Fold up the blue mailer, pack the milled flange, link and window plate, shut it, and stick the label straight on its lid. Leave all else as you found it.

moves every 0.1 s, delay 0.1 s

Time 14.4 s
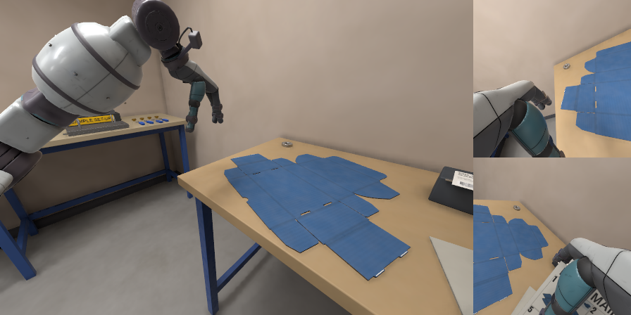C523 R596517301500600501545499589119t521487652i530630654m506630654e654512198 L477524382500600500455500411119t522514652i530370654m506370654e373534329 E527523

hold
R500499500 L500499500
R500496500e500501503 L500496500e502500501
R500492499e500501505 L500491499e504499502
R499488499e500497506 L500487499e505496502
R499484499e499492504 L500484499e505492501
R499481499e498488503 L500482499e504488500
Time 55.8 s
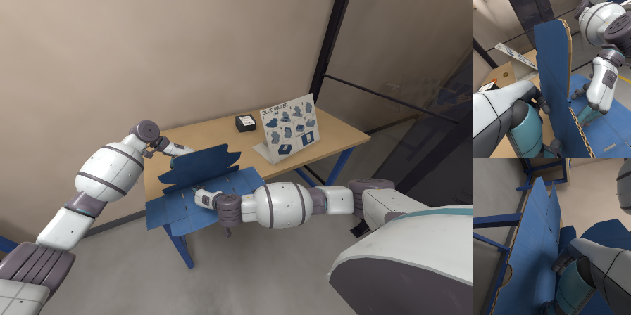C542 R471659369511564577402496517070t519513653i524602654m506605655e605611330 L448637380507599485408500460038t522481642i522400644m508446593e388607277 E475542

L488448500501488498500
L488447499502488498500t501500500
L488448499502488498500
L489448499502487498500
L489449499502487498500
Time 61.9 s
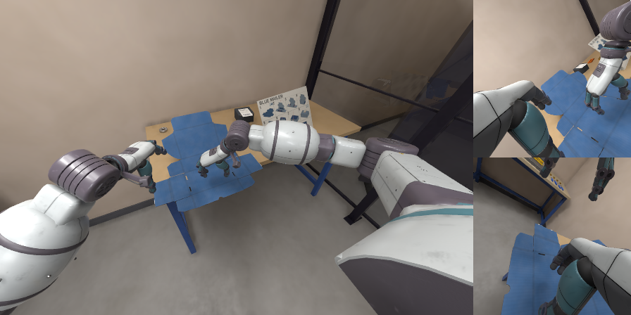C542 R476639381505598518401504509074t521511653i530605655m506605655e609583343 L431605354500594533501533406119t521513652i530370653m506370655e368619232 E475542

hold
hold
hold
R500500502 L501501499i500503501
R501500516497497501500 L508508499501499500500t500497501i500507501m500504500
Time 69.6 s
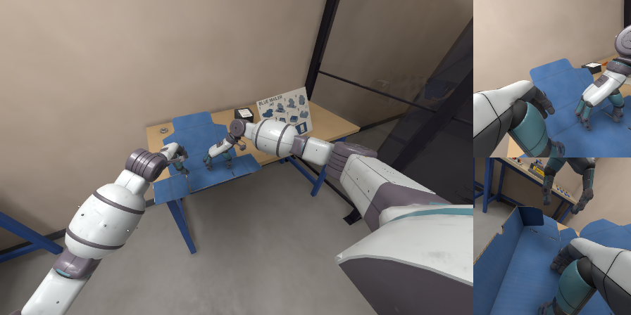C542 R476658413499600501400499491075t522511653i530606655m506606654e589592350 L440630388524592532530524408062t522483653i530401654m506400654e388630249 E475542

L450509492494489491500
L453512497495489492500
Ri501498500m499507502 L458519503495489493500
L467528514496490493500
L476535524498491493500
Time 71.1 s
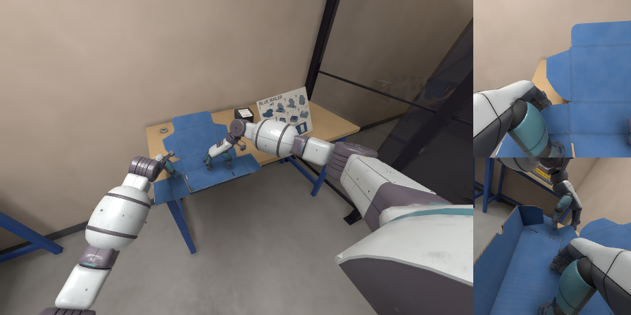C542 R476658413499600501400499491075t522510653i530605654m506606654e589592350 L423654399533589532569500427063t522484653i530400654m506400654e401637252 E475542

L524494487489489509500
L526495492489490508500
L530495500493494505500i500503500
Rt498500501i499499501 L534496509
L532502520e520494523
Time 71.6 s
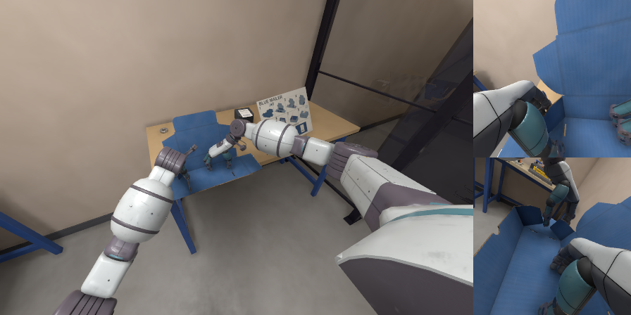C542 R476658413499600501400499491075t521510653i530605654m506606654e589592350 L437649392516596522581500441061t522481653i530399655m506400654e413637263 E475542

L526508529499501501500i501503500
Ri500499500 L519516531
L512518526
L504500507
Rm500506501 L499479487
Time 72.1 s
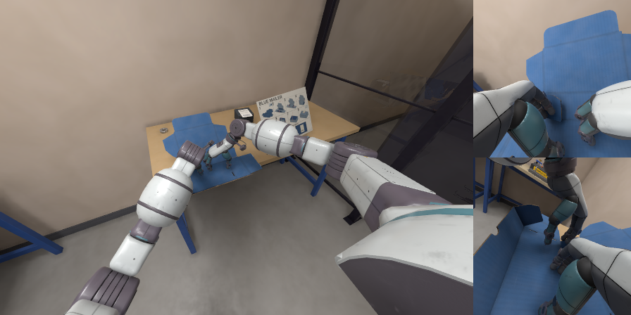C542 R476658413499600501400499491074t521511654i530605655m506606655e589592350 L448654403515597521580500440062t522483653i530403655m506400654e420634272 E475542

Ri499499499 L497466480i500499500e488499495
Rt498499499 L496463484e488495501
L496460489e491491507
L497463492i499499500e494491508
Ri500501500 L498477496e496493507
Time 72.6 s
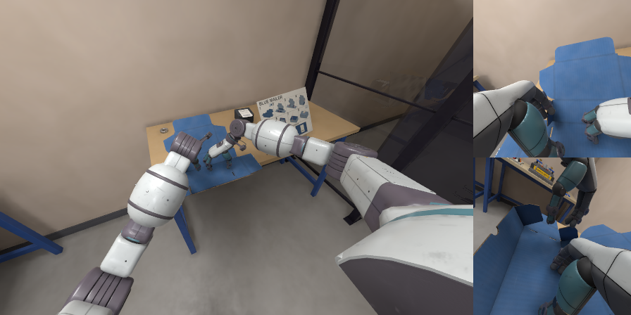C542 R476658413499600501400499491075t521510653i529605654m506606654e589592350 L447634394515596522580501440062t522483653i530402654m506400654e416631272 E475542

L499494500
L499503502
Ri500500501
Rm500505502
Rt499500501
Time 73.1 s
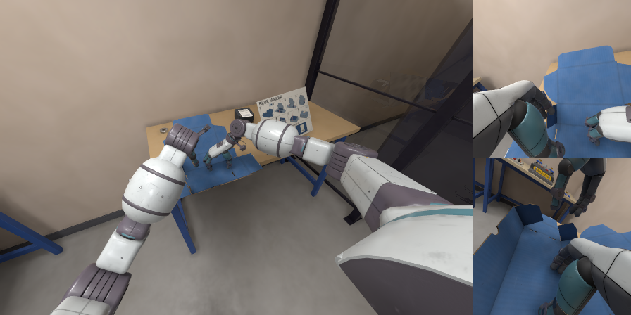C542 R476658413499600501400499491075t521510653i529605654m506606654e589592350 L446629393515596522580501440062t522483653i529401654m506400654e415631273 E475542

hold
L500505502
Ri501501500 L500506502
Rt499499500m500505502
hold
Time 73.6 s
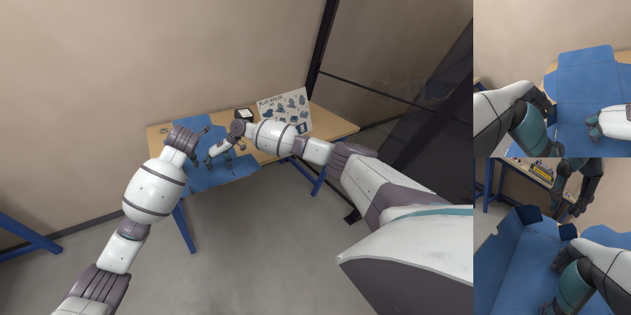C542 R476658413499600501400499491074t521511653i530605655m506606655e589592350 L446630393515596521580500440062t522483653i529401654m506400654e415631273 E475542

Rm500504502
L498502502t500501500i500498500m500499500
Ri500502500 L488501489502498508500t500505500i500495500m500496500
L475499472504496517500t500508500i500492500m500492500
L467499462506495522500t500510500i500490500m500490500
Rt498499500 L465498461506494524500t500508500i500492500m500492500e463501469
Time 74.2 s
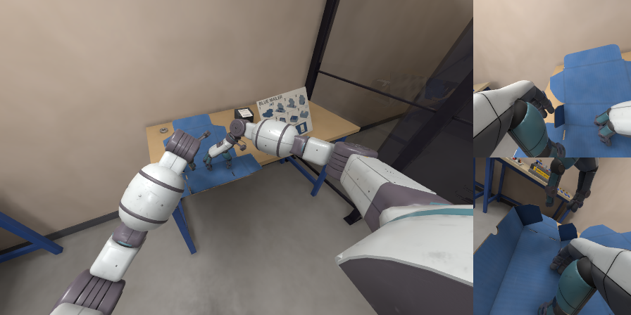C542 R476658413499600501400499491074t522510653i530605655m506606655e589592350 L441629387503597525581512443071t522487653i529397655m506396654e410632268 E475542

Ri500502500 L466499461506494524500e462497470
Rt498500500 L466500462506494523500e464496469
L468510466504495519500e469499466
L470519472502497514500e475501466
L472532479501498508500e481504464
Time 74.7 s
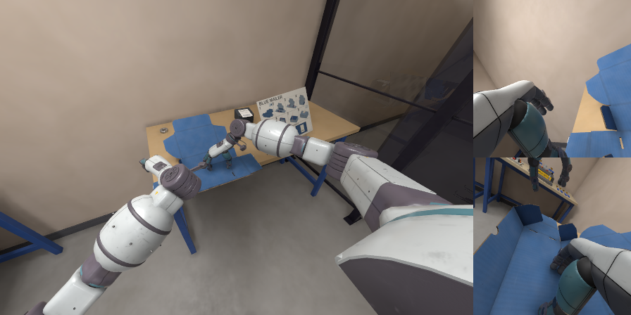C542 R476658413499600501400499491075t521510653i530606655m506606655e589592350 L422628366462586535573550454086t521495653i530389655m506389654e392632251 E475542

L475542484e486505465
L481548490e492506470
L487550495e498507476
L492551501e503508484
Rm499504501 L495549507e506508491
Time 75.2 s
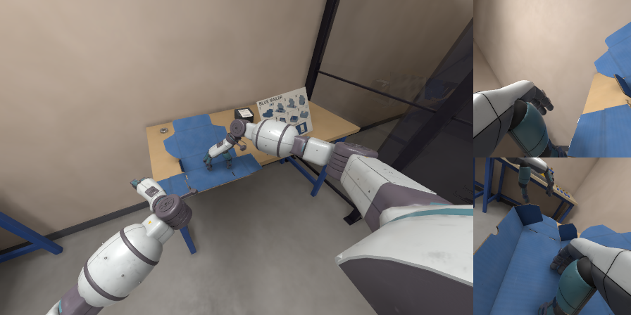C542 R476658413499600502400499491075t521510653i530606655m506606655e589592350 L410649357456583535570556456086t521495653i530389655m506389654e386635234 E475542

L493534518e507504503
Ri501500500 L488513528e504498513
Ri501500500 L488490527501502498500e497493512
L494475518503504495500e490491504
Rt498500501i500499500 L499463511506507492500e484490497
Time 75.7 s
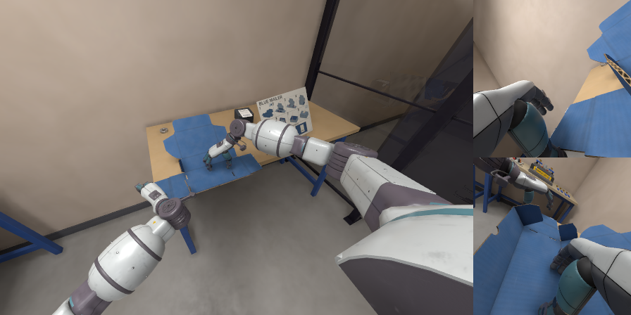C542 R476658413499600501400499491075t522510653i530606655m506606654e589592350 L406660365456583535570556456087t521496653i530389655m506389654e387636235 E475542

Rm500504502 L502458508507509490500e482489494
L507460510506511487500e482488493
L512462514505514485500t502497500e483486495
Rt498500500m502504502 L517468519502516485500t502496500e485485502
L522474523498518487500t503496500e487484510
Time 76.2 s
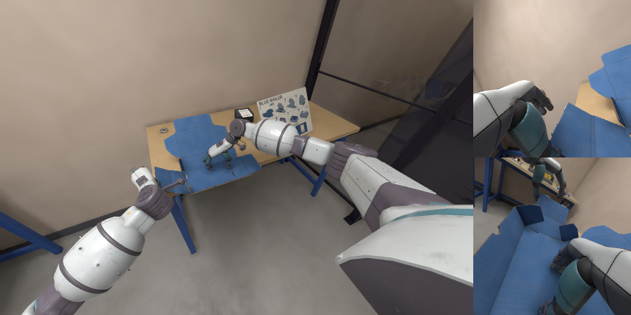C542 R476658413500600502400500491075t522511654i530606654m505606654e589592350 L411638371484585551571545447089t520498653i529389655m506389654e377628234 E475542

Ri500498500 L527479526495518488500t503496501e491484520
Rt497500499 L530482529494518489500e495484527
L536488529493517491500e501487531
Rt497500499 L539491529494515493500e507489532
L542496528496513493500e513494530
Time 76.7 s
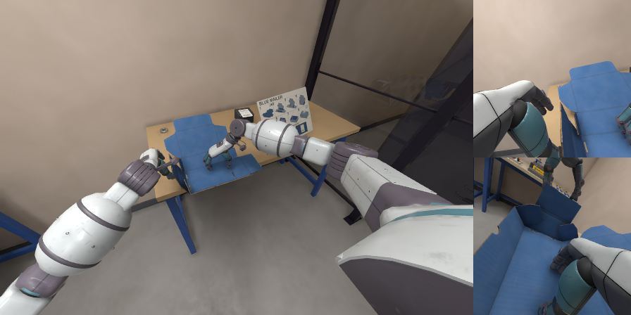C542 R476658413499600502400499492075t522510653i530605654m505606654e590592350 L428628384515589542557527423085t522494654i529389655m506389654e376620248 E475542

Rm502503501 L540501526498512493500t500499500i500501500m500501500e514498525
L519498516496514496500t499497500i500505500m500505500e498487516
L493488506492518501500
Rt496500501i500498501 L484477504491520505500t500497500i500505500m500505500
Rm502502502 L493475506490520507500t500497500i500505500m500505500
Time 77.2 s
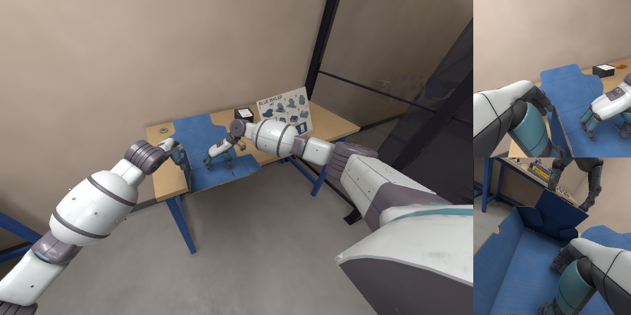C542 R476658413499600501400499492075t522511653i530606654m506606654e589592350 L439625391528591530538518409079t521492654i529393655m506392654e375614256 E475542

L500482507493514506500
Ri501500500 L501492506t500497500
Lt500499500i500502500
Rm500502501 Lt501486499i500510499m500505499
Rm500501501 Lt500499500i501500500m500501500
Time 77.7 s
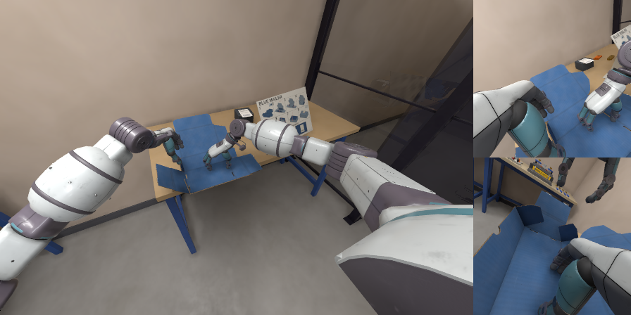C542 R476658413499600501400499492075t522511654i530605655m507607655e589592350 L438618392525595516518511402071t521488654i529398655m506397655e371602263 E475542

Lt500501500
Lt500505500
Rt497501499i501500500m500501501 L500502504i500498500
hold
Ri501500500m499501501
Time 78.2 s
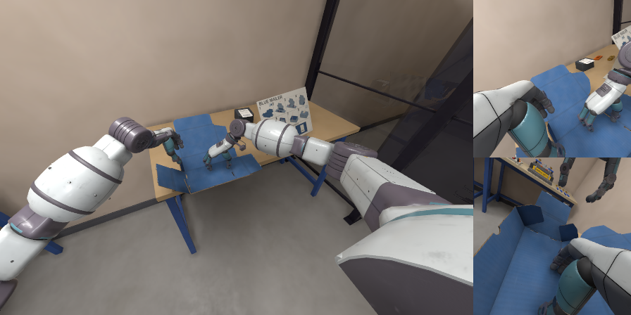C542 R476658413499600501400499492075t521510653i530605655m507606655e589592350 L437617392525595516518511402068t521486653i530398655m506398654e371602263 E475542

Ri501501500
Rm499500501
R503512499 L503505504499504502500
R504494500 L512511507497513505500
R507477501498501499500t500504501i500497500m501497501 L519515509496520508500
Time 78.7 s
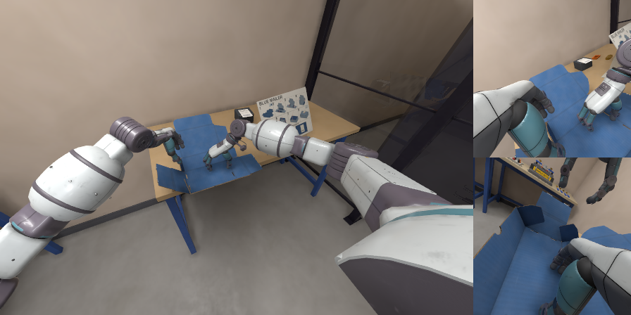C542 R477657412499600501400499491075t519511653i531606655m505607655e591592349 L440619392523597512510510401068t521486653i530398654m506398654e372601264 E475542

R513463501498507500500t502506501i499495500m501495500 L522514509496524509500
R523465499496513502500i499495500m500494499 L523516506496524509500
R533475497494520504500t502502500i500498500m500498499e541484487 L521522505495524509500
R539480498492525504500t502515498i500490499m500494498 L516526507497524508500
R541481499492527505500t501500500i500498500m500498500 L509533510499525506500
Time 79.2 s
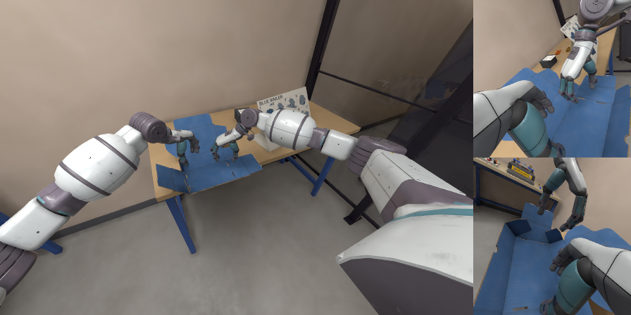C542 R488641412495600495401496514064t521517653i530601655m506601654e603584347 L449627395510600499469502405068t521486653i530398654m506398654e376595274 E475542

R539483500492526505500t500498500 L503539509501525505500e511502509
R537485501492526505500 L500543508502525504500e512505508
R533487505492526505500 L498543507503523503500e514509507
R527496513493527506500 L499545505502515502500e514514503
R521503520494527507500 L500544503501507501500e512515501
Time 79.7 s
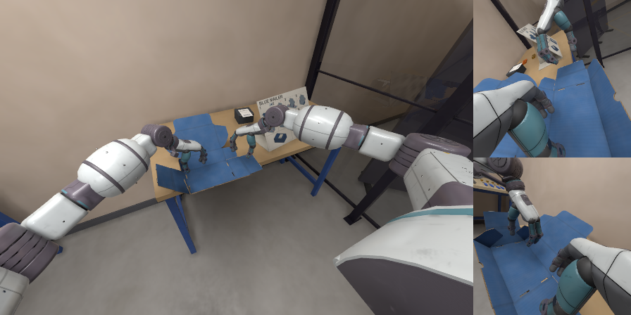C542 R507631414479597487424492564061t522517653i530599655m506599654e627574334 L450649400500600500431500428068t521486653i530398654m506398654e384598280 E475542

R517507524494526508500 L500539502500503500500
R514507526495526508500 L499533500
R513508525495526508500 L500527499
R512508521496522506500 L499522498
R507507513498513503500 L499523498m499499500
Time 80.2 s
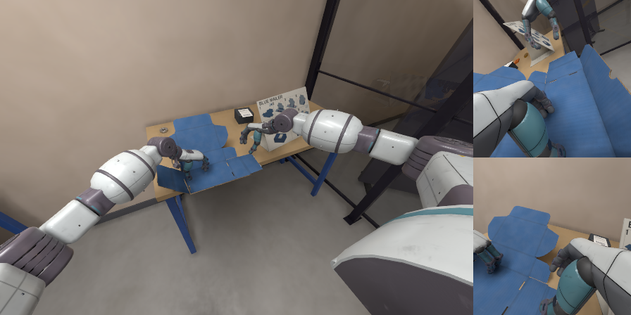C542 R514633428460591491462492592061t522517653i530599655m506599654e630575332 L450660402500600501429501430069t521487653i530398654m506399654e388602282 E475542

hold
Lm500498501
Lt501498501i500499501
Lt501497501m500497501
hold
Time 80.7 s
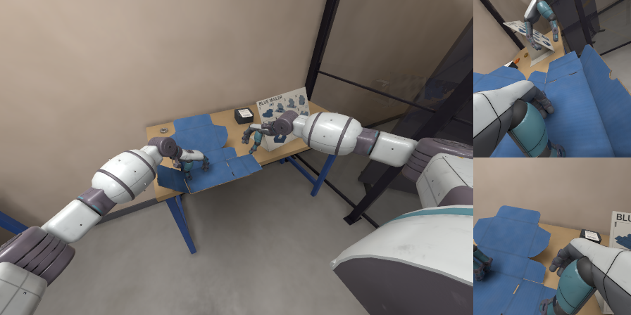C542 R515634428459591492466492594061t522517653i530599655m506599654e631575331 L450660402500600501429501430069t521488653i529398654m506399654e388602282 E475542

R499500506 Lm500497501
R498500508 Lm500497501
Lt502497501i501498501
R498500505499500500500 Lt502496500m500496501
R499501504
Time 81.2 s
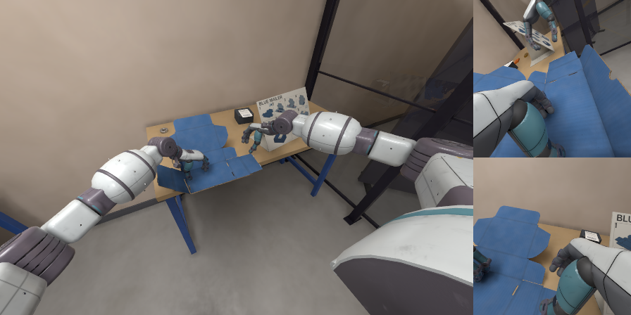C542 R514634429459591492465492594061t522517653i530599655m506599654e630575332 L450659402500600501429501430069t521487654i529398655m506398654e388602282 E475542

hold
hold
R497511512499503501500 Li501498500
R492526526497507503500
R489538535495509504500e473521515
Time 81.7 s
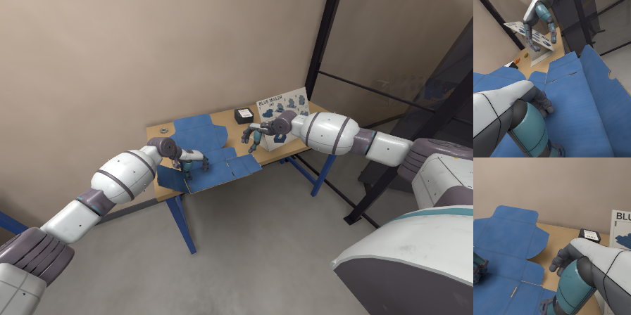C541 R514636432458590492468493595061t522517653i530599655m506599654e629576333 L450659402501600501429501430069t521487653i530398655m506397655e388602282 E475542

R488540538495510504500
R485535533496509503500 Lt502496501
R481531523497508502500
R474522510498506501500
R467514497
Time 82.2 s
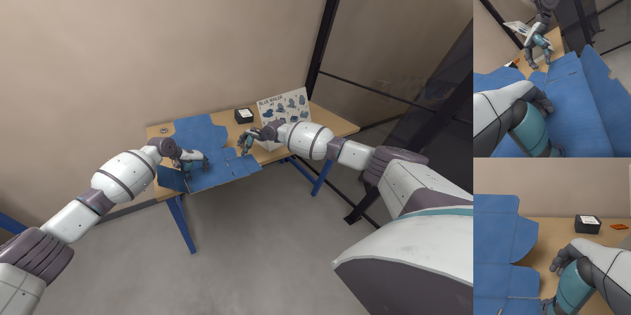C542 R505653445451587492483500599061t522517653i530599655m506599654e613588339 L450659402500600501429501430069t521487653i530398655m506398654e388602281 E475542

R468506486501502499500 Lt502495500
R477501479501503497500
R491496474501504495500
R503491471500506494500e518493491
R506491470500508491500e515493493
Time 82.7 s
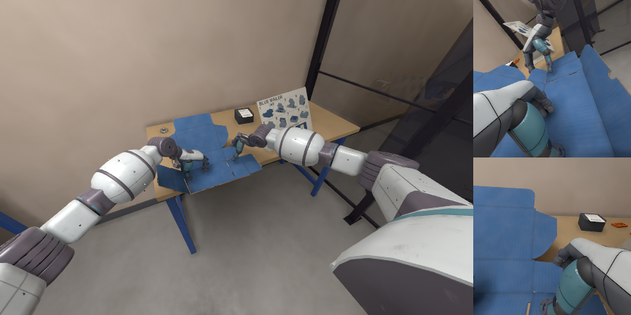C542 R495653435455589496489499599062t522517653i530600655m506599654e611592339 L450659402500600501429501430069t521487653i530397655m506397654e388602281 E475542

R501493473500509488500e504497499
R494496476499509487500
R490496478499509488500
R482495480499506491500i500498500
R473496484i500497500
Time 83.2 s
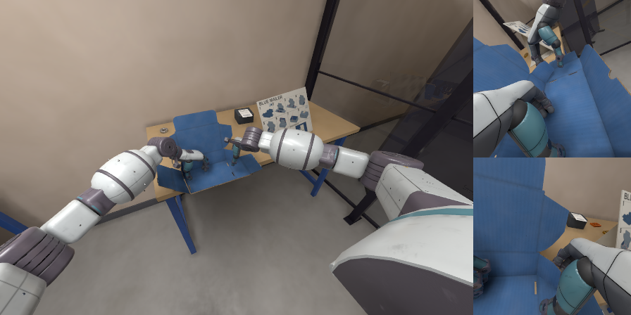C542 R495649420472596503507499600062t522517653i530601655m506599654e612591338 L450659402500600501429501430069t521487653i530398655m506397654e388602282 E475542

R466500493
R462507503e468510513 Lt502495501
R464515509
R470521510 Li501499501
R486511503i501499500 Lt502495500
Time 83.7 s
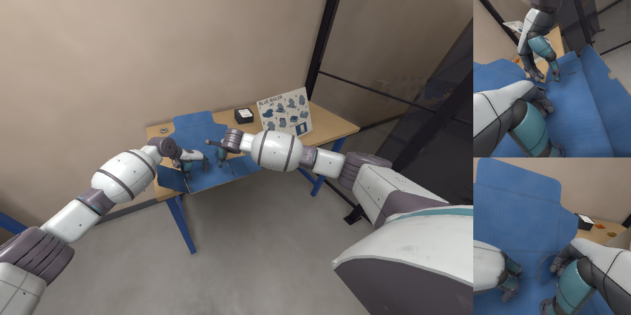C542 R478650418474597502507499600061t522517653i529598655m506599654e598597344 L450659402500600501429500430069t521487654i530398655m506397654e388602282 E475542

R507488493i501500500
R519469489
R518463490i500501500e522480500 Li500499500
R513461494i500501500e516479502
R510460497e513480503
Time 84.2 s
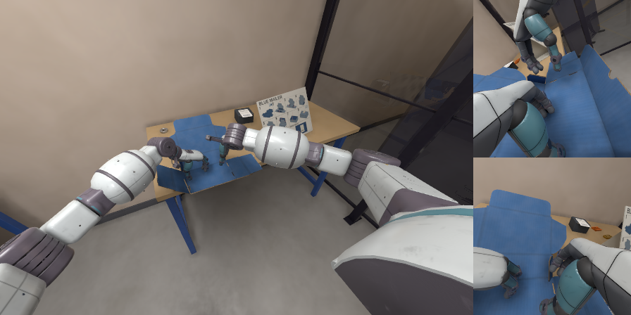C542 R483636413474597503507499600061t522517653i530598655m506599654e603592344 L450659402500600501429501430069t521487653i530398655m506397655e388602282 E475542

R506470499e508485503 Lt501494500m499498500
R503488501 Lt501494500i500499500m499499500
hold
hold
hold
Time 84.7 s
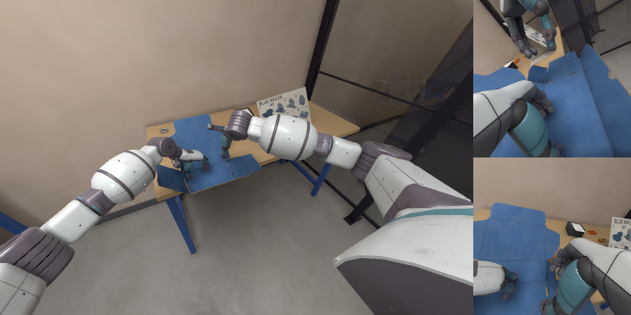C542 R485628411474597503507499600061t522517653i530598655m506599654e606588344 L450659402500600501429501430069t521487653i530397654m505397654e388602282 E475542

Lm500499501
hold
R500505503 Lm500500501
hold
R499505503
Lm501500501
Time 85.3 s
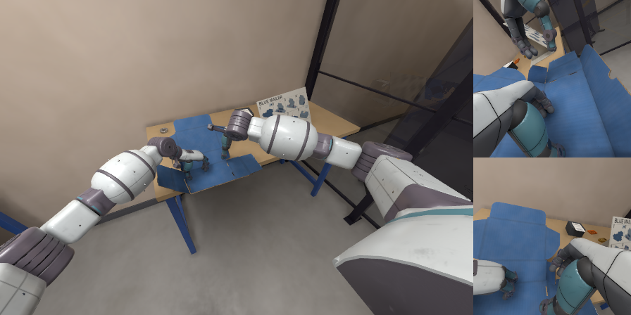C542 R485628411474597502507499600061t522517653i530598655m506599654e606588344 L450659402500600501429501430069t521487653i530398654m505397654e388602281 E475542

hold
Rt500501500i500499500m500499500 Lt502493500
R500503506500492499500t500504500i500496500m500496500
R500504510502481498500t500508500i500492500m500492500 Lt501493500
R500504514503475498500t500510500i500490500m500490500
R500504514503473498500t500511500i500490500m500489500
R499503513502472498500t500504499i499497499m500499499
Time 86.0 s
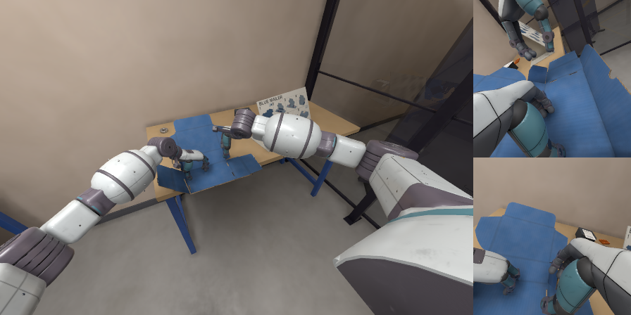C542 R485629414478597499480496598043t522526653i530589655m506590654e609584343 L450659402500600501429501430069t522487653i530398655m506397654e388602281 E475542

R499503513502472499500t500498500i500499500m500499500 Li500500501m500501501
R499503513503472499500t500499500i500498500m500498500e503488503
R499504513503473499500t500502501e499489505
R499503514503473499500t500504500m500497500 Lt501492500i499499500
R499504514502472498500t500510498i500494499m500497499
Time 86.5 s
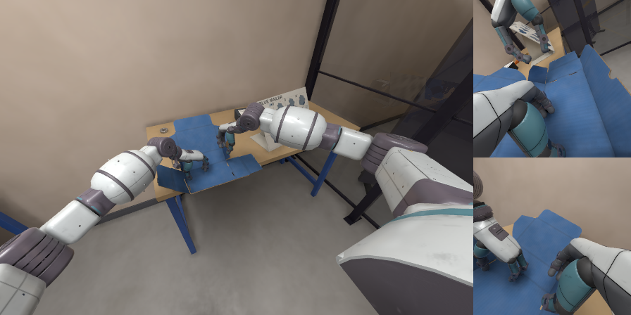C542 R485629418483598495438493578037t522528653i530585654m506586654e610580345 L450659402501600501429501430069t522487653i530398655m506397655e388602281 E475542

R498503514503472498500t500501500i500501500m500500501
R498503513503473498500t500503500i500499500m500499500
R499503513502473498500t500497501i500503501m500501501
R498503512502473498500
R498505512502473498500 Lm501501500
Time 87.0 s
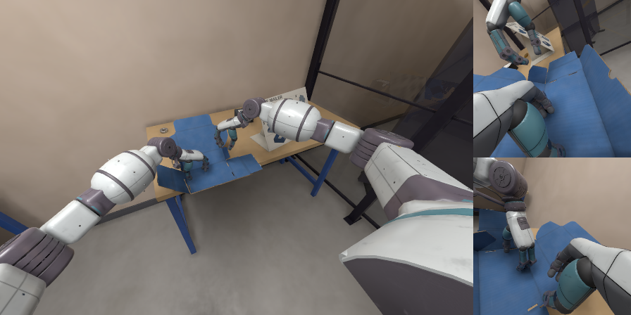C542 R485630424490599495408493538030t522533653i530583654m506584655e603579349 L450659402500600501429501430069t521487653i530398655m505397655e388602281 E475542

R498505513503473498500 Lt501491501
R499504513503473497500 Li500499500
R499504512502473496500e465494515
R498506511502473496500e464492514
R498508511503474497500 Lt501491500i500499500
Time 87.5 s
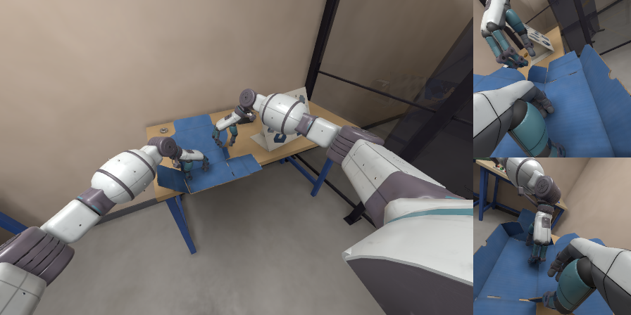C542 R485630428496600497401496489032t522532653i530584655m506585655e587580355 L450659402500600501429500430069t521487654i530398655m506398654e388602282 E475542

R499517509502482497500
R499527506500492498500 Lt501491499
R500534504
R500536503t500501500i500498500m500498500
R500528503t500505500i500495500m500495500
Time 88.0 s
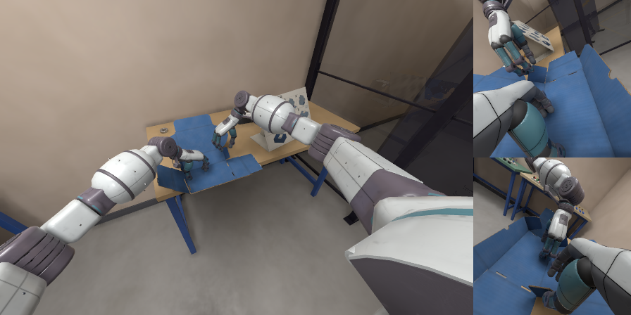C542 R485641431499600500407499462032t522532653i530584655m506585655e574583358 L450659402500600501429501430069t521487653i530397654m506397654e388602282 E475542

R500514503501500500500i500494500m500494500
R500505503502500500500t500505500i500494500m500494500 Lm500501501
R501505502t500504500i500494500m500494500
R501505502501500500500t500504500i500494500m500494500
R502505503t499504500i500493499m500494499 Li500500501
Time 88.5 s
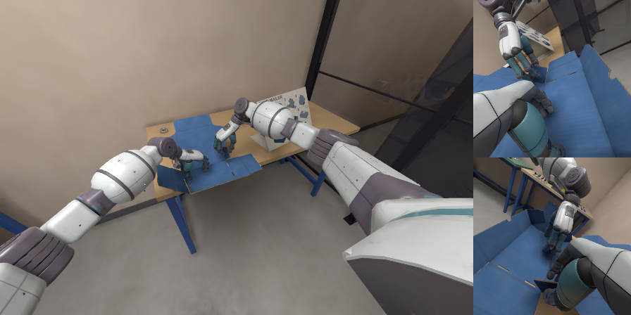C542 R485646431500600502407500463019t522538653i530577655m506577655e575585357 L450659402500600501429501430069t521487653i530397654m506397654e388602282 E475542

R501504503501500501500t499504500i500493499m500494499
R501504503501500501500t500504500i500494500m500494500
R501504503t500505500i500496500m500495500
R501504503501500500500t500505500i500496500m500495500 Lm499502500
R500506497505503501500t500502499i500498499m500498499e521501494
